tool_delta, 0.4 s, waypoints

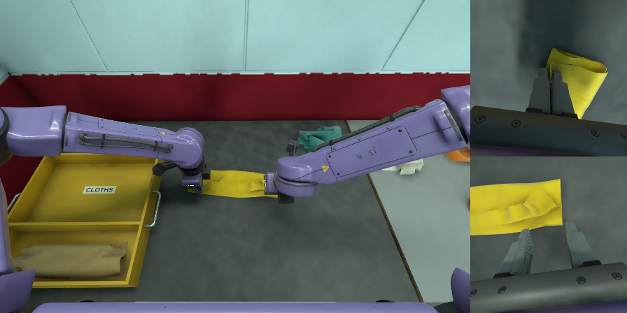R 120 557 284, 0 94 34, 100 0 0, 47. L -114 612 316, 0 100 0, 0 0 100, 6. Base. Head 0 54. Camera 638, 0 81 58, 100 0 0

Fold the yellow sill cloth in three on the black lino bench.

R500500500 L502496497484500500496 B500500500 E499499
